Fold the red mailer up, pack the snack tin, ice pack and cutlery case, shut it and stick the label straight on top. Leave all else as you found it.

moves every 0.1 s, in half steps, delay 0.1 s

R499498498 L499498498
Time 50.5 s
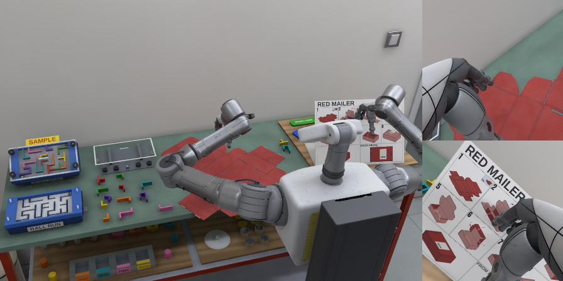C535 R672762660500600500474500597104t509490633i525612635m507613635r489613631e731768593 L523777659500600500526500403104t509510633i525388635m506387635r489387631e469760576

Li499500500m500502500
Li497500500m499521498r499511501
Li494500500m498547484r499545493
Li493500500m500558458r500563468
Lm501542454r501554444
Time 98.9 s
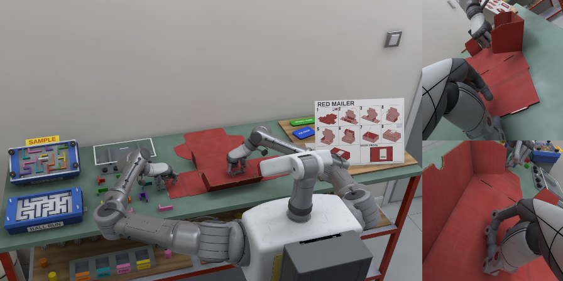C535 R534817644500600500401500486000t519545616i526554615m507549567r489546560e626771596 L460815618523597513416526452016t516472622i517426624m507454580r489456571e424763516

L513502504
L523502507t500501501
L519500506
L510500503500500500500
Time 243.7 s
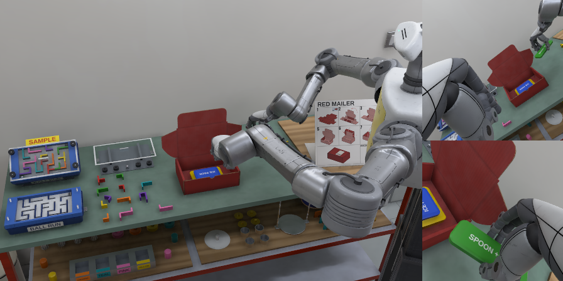C535 R552769646500600500433500574039t514523634i525579635m506579635r488578631e630704692 L515709522494597525522526406000t522453587i519448634m507453580r489457571e575653417

R410522455501524502500t498516496e406538427
R407526467501524502500t498516496e413534423
R405528475501524502500t498516496i500491499e419526422
R405528480501524502500t498516497e422520418
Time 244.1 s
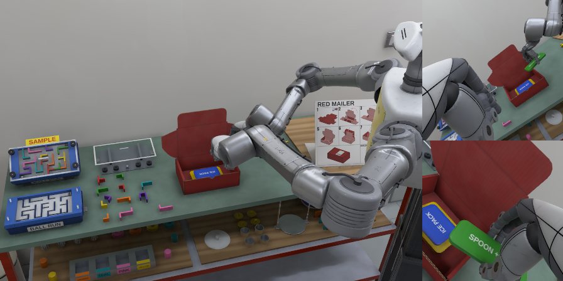C535 R532774636501600500448500585039t514523634i525578635m506579635r488578631e609713676 L515709522494597525522526406000t522453587i519448634m507453580r489457571e575652417

R405528480501524502500t497516497e426516411
R405528482501524502500t497516496e428512402
R403528482501524502500t497517496e429506392
R426522488501518504500t497517496r501498500e447502409
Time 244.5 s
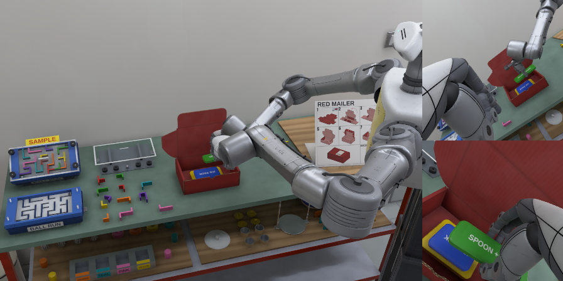C535 R511781631501600500465500594039t514523634i525578635m506579635r488578631e593717656 L515709522494597525522526406000t522453587i519448634m507453580r489457571e575652417

R468508497t497516496i499491498
R497500505t497516496
Rt497516496
Rt497517496m501496499
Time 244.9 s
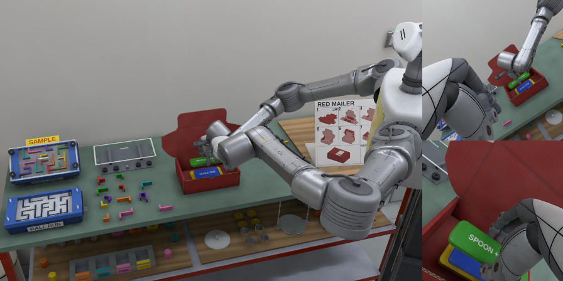C535 R500784628501600500473500596039t514523634i525578635m506579635r489579631e586717645 L515709521494597525522526406000t522453587i519448634m507453580r489457571e575652417

Rt497517496
Rt497516496
R501500502t497516496r500497499
Rt497516496
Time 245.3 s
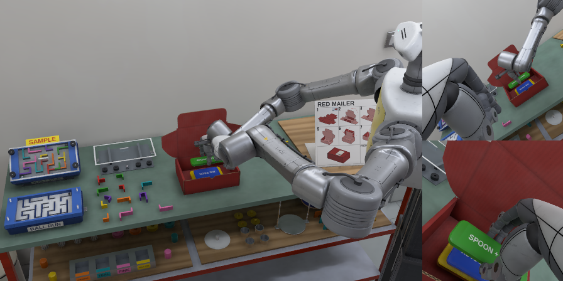C535 R500784629500600500472500596039t514523634i525578635m507579635r489579631e586717645 L515709522494597525522526406000t522453587i519448634m507453580r489457571e575652417

Rt497517497
Rt497517497
Rt497517497
R503504503t498517496
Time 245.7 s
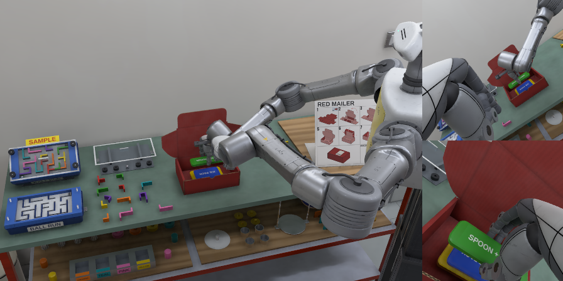C535 R500785629500600500472499596039t514523634i525578635m507579635r489578631e586717645 L515709522494597525522526406000t522453587i519448634m507453580r489457571e575652417

R499534517500502500500t498517496r500498500
R496566530t498517496
R497570524t498517496
R501558510t498516496
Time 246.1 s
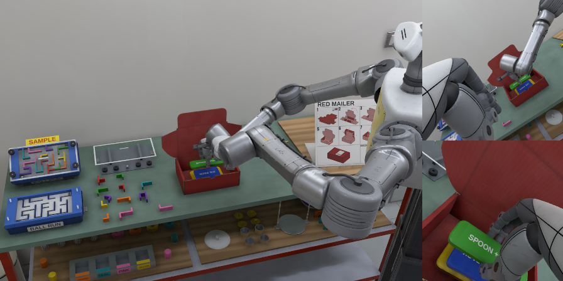C535 R500792632500600500473500596039t514523634i525578635m507579635r489579631e587720643 L515709521494597525522526406000t522453587i519448634m507453580r489457571e575652417

R505544503t498516496
R504530501t498516496
R504514501t498516496m499496499
Rt498512498i499494499m500497499
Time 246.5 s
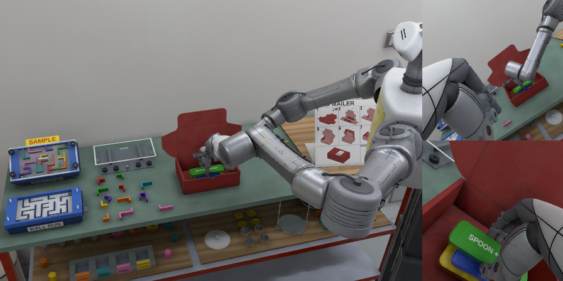C535 R499803633500600500473500596039t514523634i525578635m507579635r489579631e587725638 L515709521494597525522526406000t522453587i519448634m507453580r489457571e575652417

Rt499504500i500498500m500499500r500499500
Rt500499500i500501500m501500500r500501500
R502500501m500501500
Ri500501500m500501500r500502500
Rt500499500i500501500m500502500
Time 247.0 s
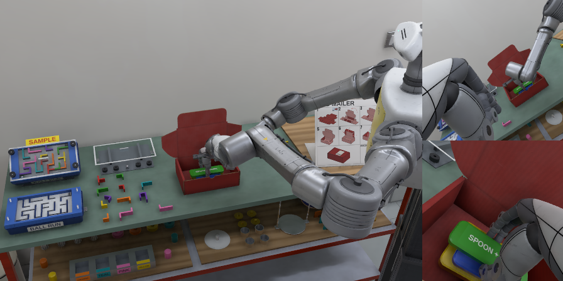C535 R499803633500600501473499596042t514521634i525579635m508580635r489580631e587725637 L515709522494597525522526406000t522453587i519448634m507453580r489457571e575652417

Rt500497500i500503500m500504500r500503500
Rt499493500i500508500m500508500r500507500
Rt499491500i500510500r500507500
Rt499492500m499506500
Rt499496500i500502500m499502500
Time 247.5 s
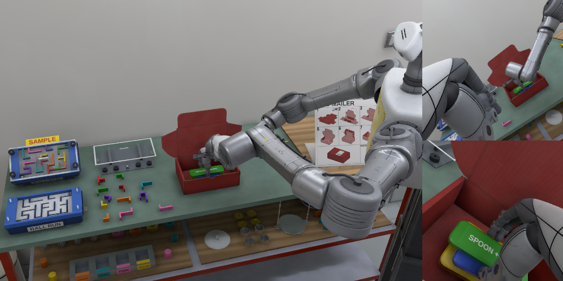C535 R499804633500600500473500596055t513516634i525587635m507587635r489586631e587725637 L515709521494597525522526406000t522453587i519448634m507453580r489457571e575653417

Rt500501500i500499500m499500500
Ri500498500
hold
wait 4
R504496501
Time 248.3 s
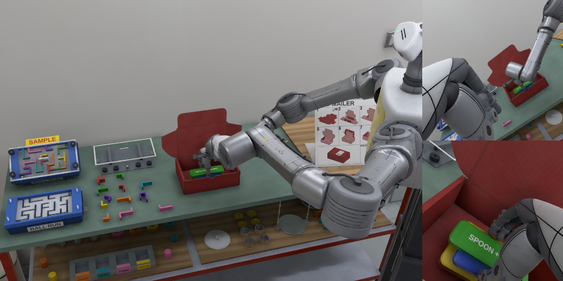C535 R499804633500600501473499596058t513514634i525588635m506588635r489588631e587725637 L515709522494597525522526406000t522453587i519448634m507453580r489457571e575652417

Re495492497
hold
hold
R504498501
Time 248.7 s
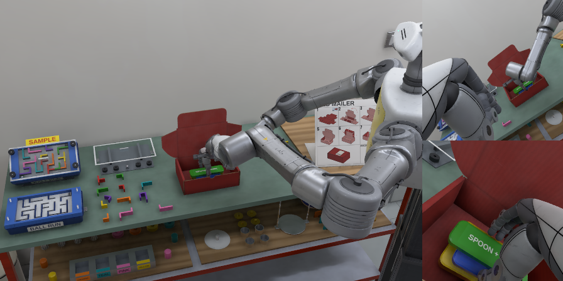C535 R499804633500600501473499596058t513514634i525588635m506588635r489588631e587724638 L515709522494597525522526406000t522453587i519448634m507453580r489457571e575652417

R504492501
R507466502
R510438499
R513416488
R516404475e493464527
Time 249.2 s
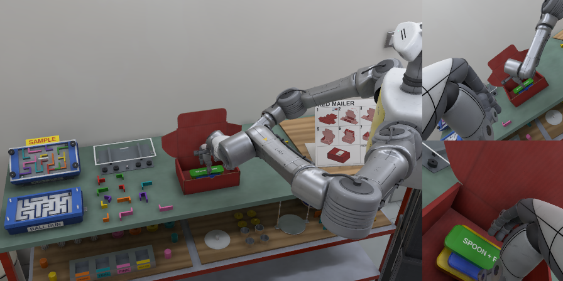C535 R500797633500600501473499596058t513514634i525588635m506588635r489588631e588722642 L515709521494597525522526406000t522453587i519448634m507453580r489457571e575652417

R524402468501494502500e495462533
R532406468503486503500e503468539
R538422479506478507500e513474546
R539440491509470510500
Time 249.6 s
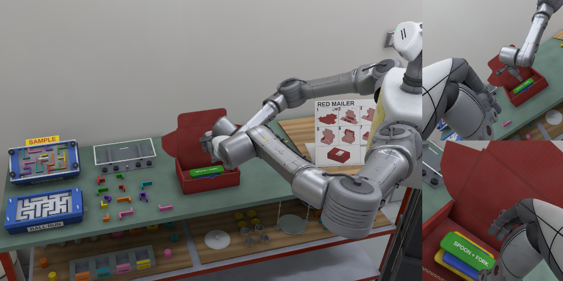C535 R505776627497600502468497595058t513514634i525588635m506588635r489588631e588715651 L515709521494597525522526406000t522453587i519448634m507453580r489457571e575653417

R540454501510466512500
R538462503508468512500
R538464503508468512500
R538464503510466512500
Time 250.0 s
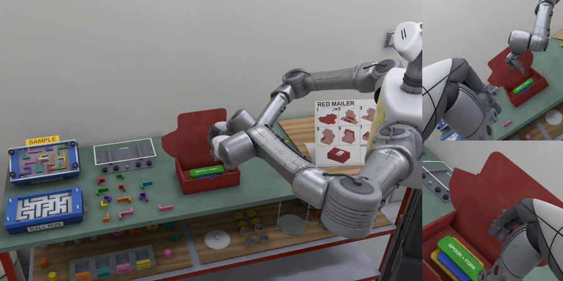C535 R512765626487599507448487585058t513514634i525588635m506588635r489588631e595711664 L515709522494597525522526406000t522453587i519448634m507453580r489457571e575653417

R537466506510468512500e538474551
R537468506508468512500e539472549
R537466506508468512500e543476548
R539466505508468512500e544474545
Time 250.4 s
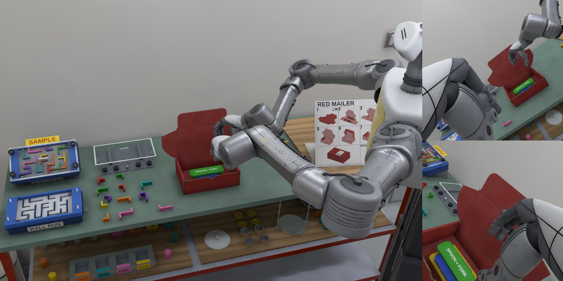C535 R519758627475596510431475568058t513514634i525588635m506588635r489588631e604706675 L515709521494597525522526406000t522453587i519448634m507453580r489457571e575652417

R539468505508468512500e546472545
R537466506508468514500
R537466506508468514500
R535466506508466512500
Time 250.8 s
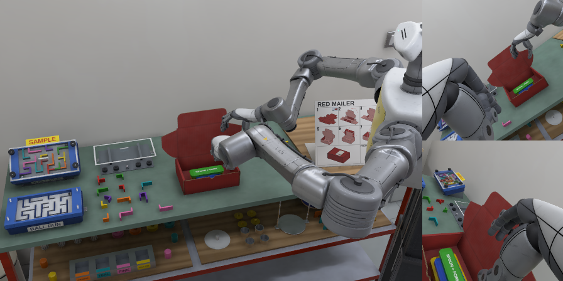C535 R527750628463593509419464547058t513514634i525588635m506588635r489588631e614700685 L515709522494597525522526406000t522453587i519448634m507453580r489457571e575653417

R536468508508466512500
R538466508508468514500e560466535
R537466506508468514500e559460533
R535466506508468512500e563462530
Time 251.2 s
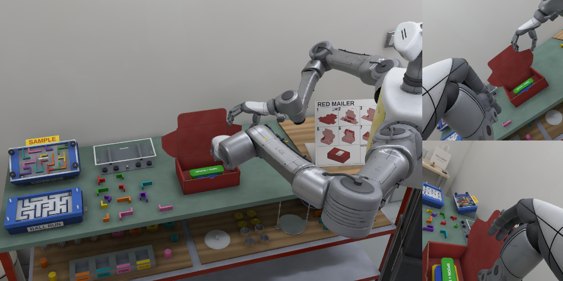C535 R534743629452588505415452523058t513514634i525588635m506588635r489588631e627694694 L515709522494597525522526406000t522453587i519448634m507453580r489457571e575653417

R536466508508468512500
R533468507508470512500
R520482505504480507500
R507494502
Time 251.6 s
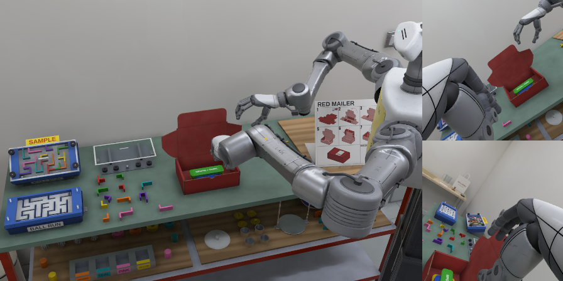C535 R541735629444583498417444499058t513514634i525588635m506588635r489588631e642686699 L515709522494597525522526406000t522453587i519448634m507453580r489457571e575653417

hold
R500500500500500500500
hold
R502498499t500498501i500504501m500501500
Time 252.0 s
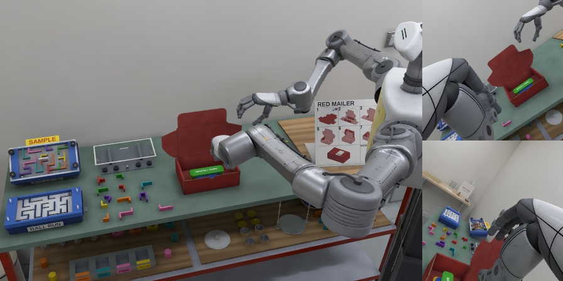C535 R541735630443582497418443495058t513514634i525588635m506588635r489588631e644685700 L515709522494597525522526406000t522453587i519448634m507453580r489457571e575653417

Rt498491502i500512502m500507501r500505501
Rt497482501i500516501m500516501r500512501
Rt497480498i500519498m500521500r500517500
Rt498486497m500517499r500519499
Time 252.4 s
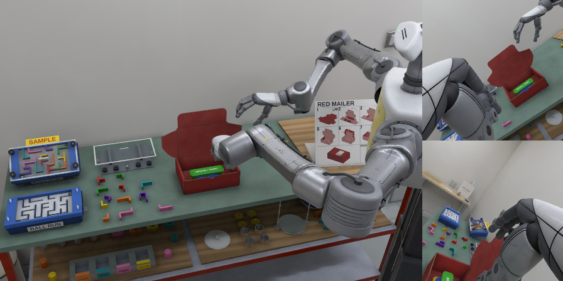C535 R542735630443582497418443495077t511504636i525600637m506596636r489593632e643685700 L515709522494597525522526406000t522453587i519448634m507453580r489457571e575653417

Rt499493498
Rr500508499
hold
Li500499500
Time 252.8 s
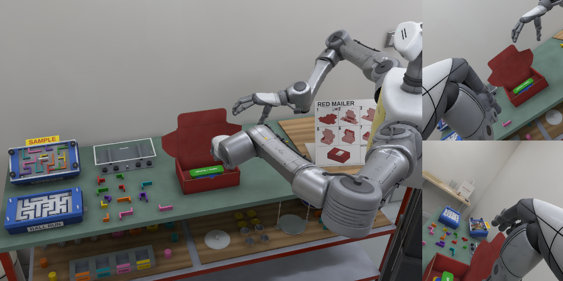C535 R541735630443582497418443496104t509490633i525612635m506612635r489613631e643685700 L515709522494597525522526406000t522453587i519448634m507453580r489457571e575653417

Lt499499508i499491503m500500504r500500501
Lt496506529i500477505m499496522r500502513
Lt491530545i502451503m498472545r499489541
Lt488555537i505450499m499446548r498450557
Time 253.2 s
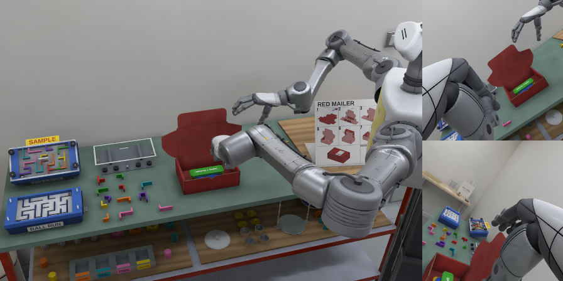C535 R541735630443582497418443496104t509490633i525612635m506612635r489613631e643685700 L515709522494597525522526406000t520454606i518434638m506452595r489459579e575653417

Lt490550518i505466497m501447531r499432544
Lt496526502i504484497m502465509r501442517
Lt499510498i502490497m501483500r502478501
Lm500490499r501491499
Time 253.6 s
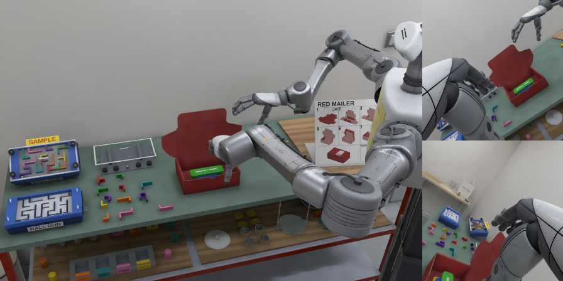C535 R541735630443582497418443496104t509490633i525612635m506612635r489613631e643685700 L515709522494597525522526406096t509506634i524393636m506395636r488392632e575653417

hold
Lm500497500 B501502498
Lt500501500 B503507492
B505515484
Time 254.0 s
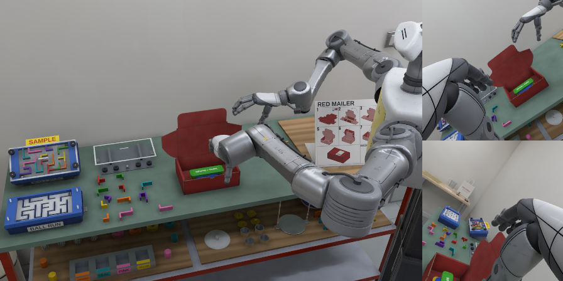C535 R542735630443582497418443496104t509490633i525612635m506612635r489613631e643685700 L515708522494597525521526406104t509509633i524388635m506387635r489387632e575653417

B508522476
B510529469
B513536462
B515542455
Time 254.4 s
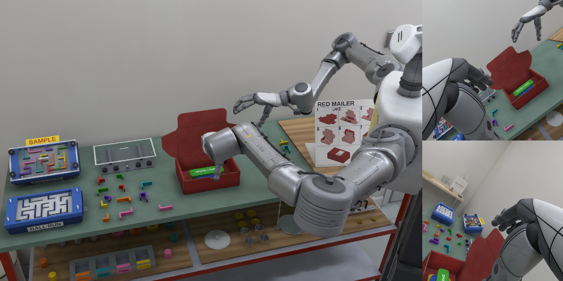C535 R542735631443582501418443503104t509490633i525612635m506612635r489613631e648685693 L507709526496597525514526404104t509510633i524388635m506387635r489387632e560653416

B518546449
B520551444
B522556439
B524559435
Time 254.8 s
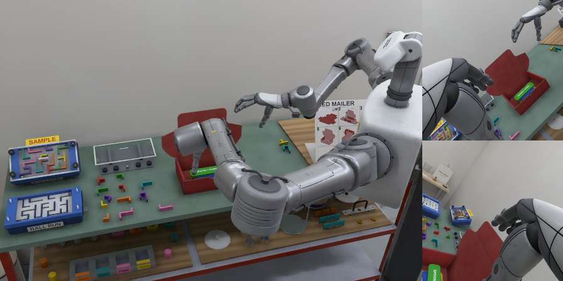C535 R543735632444582511419443516104t509490633i525612635m506612635r489613631e658685678 L491708534500597526498526403104t509510633i524388635m506387635r489387632e528653417

B525562432
R501498497 B525564430
B526565428
B527565428
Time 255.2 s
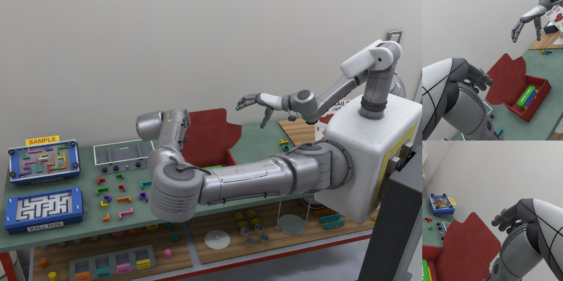C535 R545734634448582522424443532104t509490633i525612635m506612635r489613631e667685655 L473709549506597525478526406104t509510633i524388635m506387635r489387632e486653427

B527565429
B526563430
B524561432
B523559435
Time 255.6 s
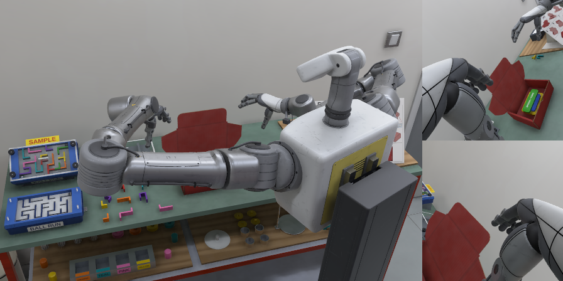C535 R547735635454582533433443548104t509490633i525612635m506612635r489613631e670685629 L458709568512597523458526413104t509510633i524388635m506387635r489387632e444653446

B522556439
B520551444
B518546449
B516541455
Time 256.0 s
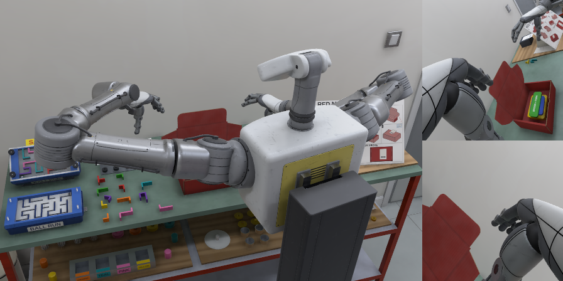C535 R549734636461582541443443559104t509490633i525612635m506612635r489613631e669685607 L450709586516597521443526422104t509510633i524388635m506387635r489387632e413653469

B513535462
B510528469
B508522476
B505515484
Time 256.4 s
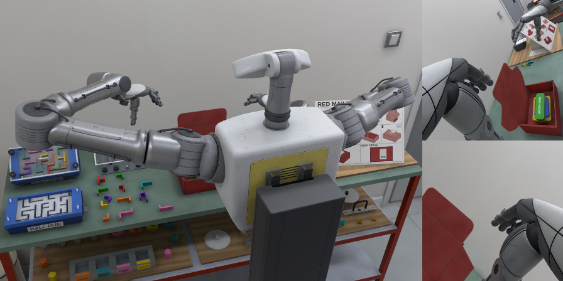C535 R550735637465582545450443565104t509490633i525612635m506612635r489613631e667685593 L446709598518597519435526429104t509510633i524388635m506387635r489387632e395653488

B502507492
hold
hold
hold
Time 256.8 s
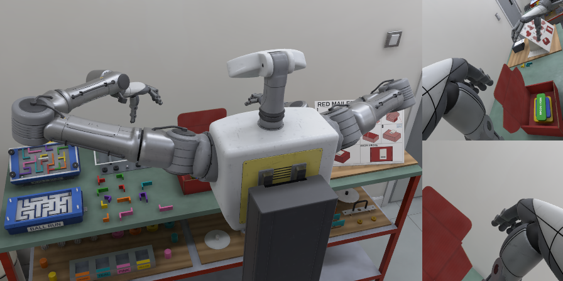C535 R551734636466582546451443566104t509490633i525612635m506612635r489613631e666685589 L446709600518597519433526430104t509510633i524388635m506387635r489387632e391653492

hold
hold
hold
hold
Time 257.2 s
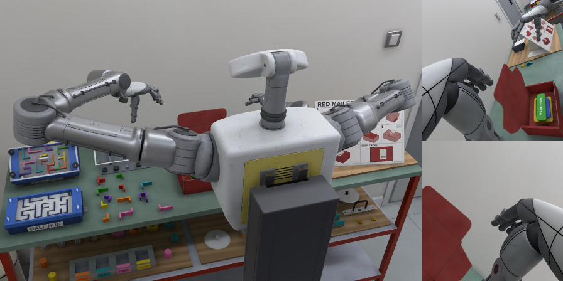C535 R551735637466582546451443566104t509490633i525612635m506612635r489613631e666685589 L446709600518597519433526430104t509510633i524388635m506387635r489387632e391653492

hold
hold
hold
R501502498 L501502498
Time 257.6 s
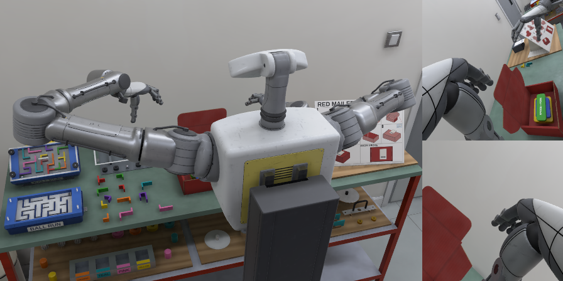C535 R551734636466582546451443566104t509490633i525612635m506612635r489613631e666685589 L446709600518597519433526430104t509510633i524388635m506387635r489387632e391653492

R501508498e498512501 L501508498e500512506
R501518498e498522501 L501518498e500524506
R501528498e498530501 L501528498e501534504
R501536498e498538501 L502536499e500542506
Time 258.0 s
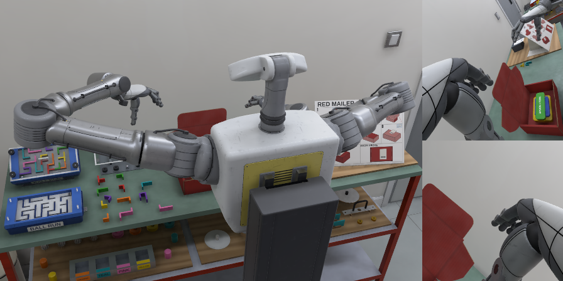C535 R551738636466582546451443566104t509490633i525612635m506612635r489613631e665687589 L446712600518597519433526430104t509510633i524388635m506387635r489387632e391655492

R502544499e498546501 L503544497e498546506
R502550499e498550501 L503550497e498544506
R501544496e498546501 L501544496e500544506
R501542496e498544501 L501540498e500544506
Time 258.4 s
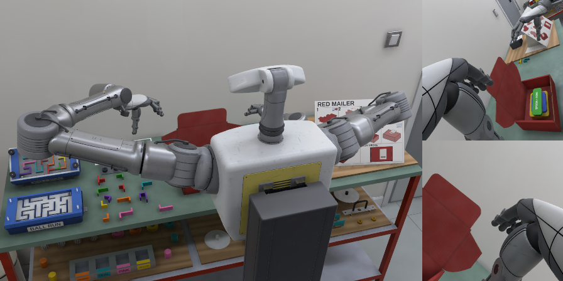C535 R551748637466582546451443566104t509490633i525612635m506612635r489613631e665697589 L446723600518597519433526430104t509510633i524388635m506387635r489387632e391664493

R501540498e498542501 L501540498e500544506
R501536498e498540501 L501538498e500542506
R501536498e498540501 L501538496e501542504
R502540499e498542501 L503540497e501544504
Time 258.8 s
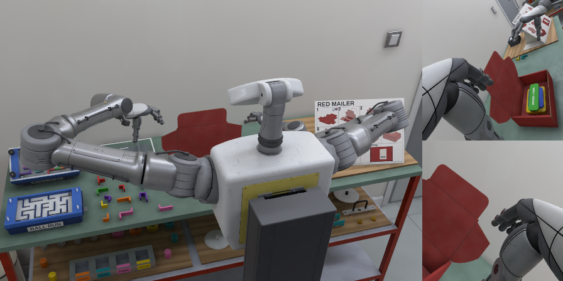C535 R551757636466582546451443566104t509490633i525612635m506612635r489613631e665706589 L446731600518597519433526430104t509510633i524388635m506387635r489387632e391673493

R502542499e498544501 L502540499e500546506
R501542498e498544501 L501540498e500546506
R501538498e498542501 L501538498e499544504
R501536496e499538502 L501536498e501540504
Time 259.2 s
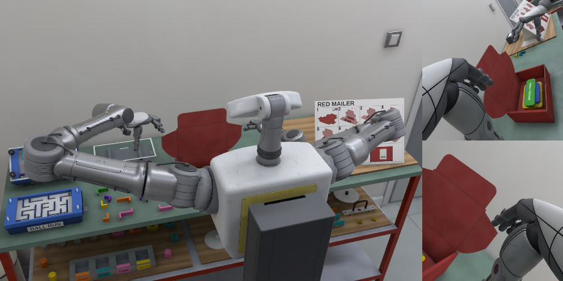C535 R551767637466582546451443566104t509490633i525612635m506612635r489613631e665716589 L446741600518597519433526430104t509510633i524388635m506387635r489387632e391683493

R501540496e498542501 L503540497e500544506
R502542499e498544501 L503540497e498544506
R502532499e498536501 L501534498e500538506
R501534498e498536501 L501534498e501538504
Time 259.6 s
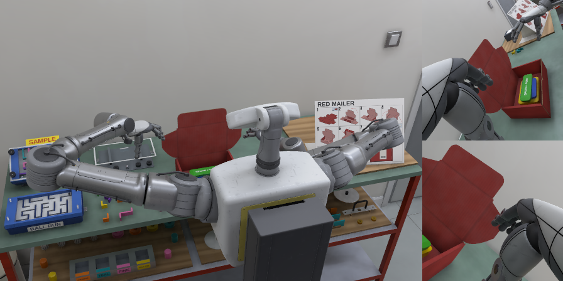C535 R551776636466582546451443566104t509490633i525612635m506612635r489613631e665725589 L446750600518597519433526430104t509510633i524388635m506387635r489387632e391692493

R501536498e498538501 L501534498e501540504
R501538498e498540501 L501538498e500542506
R501536498e498540501 L501536498e501542504
R501536498e499540502 L502536499e501542504
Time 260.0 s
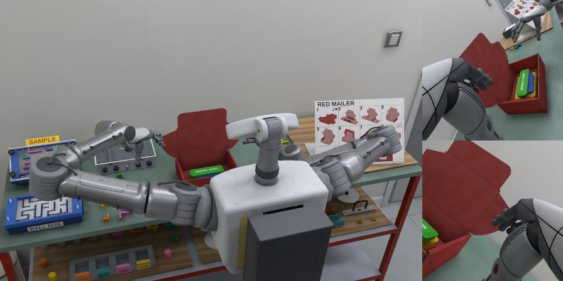C535 R551784636466582546451443566104t509490633i525612635m506612635r489613631e665733589 L446758600518597519433526430104t509510633i524388635m506387635r489387632e391700493

R501534498e499538502 L502534499e501544504
R501528498e499532502 L501528496e499540504
R501516498e499522502 L501516498e499526504
R501506496 L501508498
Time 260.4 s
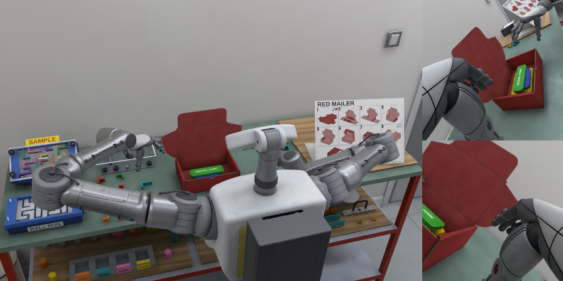C535 R551791637466582546452443566104t509490633i525612635m506612635r489613631e665741589 L446765600518597518433526430104t509510633i524388635m506387635r489387632e391709492

hold
hold
hold
hold
R517482480489500509500t501504501i500497501m500499500r500498500 L542504521494494498500t500499500i500503501m500501500r500501500
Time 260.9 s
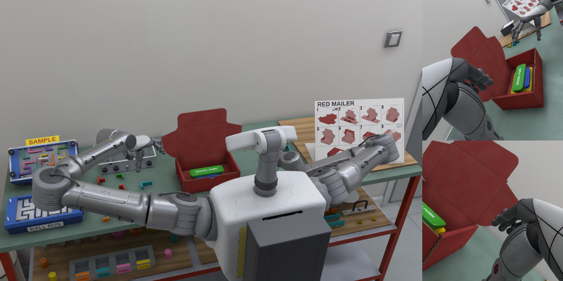C535 R551791636466582546451443566104t509490633i525612635m506612635r489613631e665742589 L446766600518597519433526430104t509510633i524388635m506387635r489387632e391710492

R532466464477498520500t501507501i500493501m500495500r500495500 L581508543489488497500t500497501r500504500
R539462462472498523500t502510501i500490501m500492500r500492500 L599506553487484494500t500494501i500505501m500502500
R535464467472498523500t502510500i500489500m500490500r500490500 L601508553487484494500t500499500i500502500r500499499
R526466485474498524500t502510500i500490500m500489500r500490500 L599510553489486495500t500501500m500502500r500500499e523522605
